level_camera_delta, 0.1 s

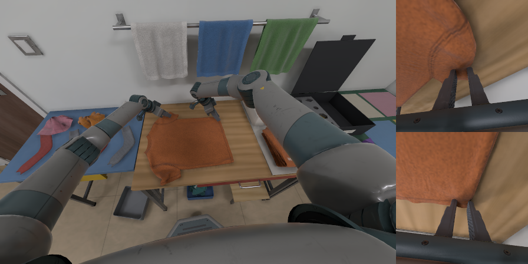R 132 672 643, 50 86 6, -12 0 99, 22. L -203 672 671, 37 80 47, -79 0 61, 23. Base. Camera 690, 0 79 61, 100 0 0

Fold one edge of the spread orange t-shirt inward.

R500504496500500500495 L503506497499500501494 B500500500
